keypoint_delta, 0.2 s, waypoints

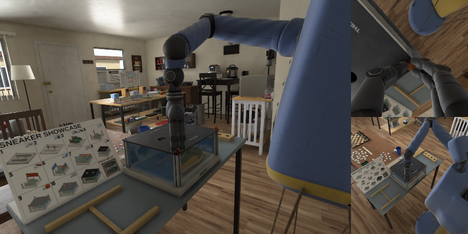R -9 276 682, 0 100 -8, 14 -8 -99, 6, tips 0 -15 175, 15 12 177, -15 16 178. Base. Camera 476, -1 23 97, 100 4 0

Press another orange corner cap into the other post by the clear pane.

R500501500501499493499500505t500524488i500481492m500478491 B500500500
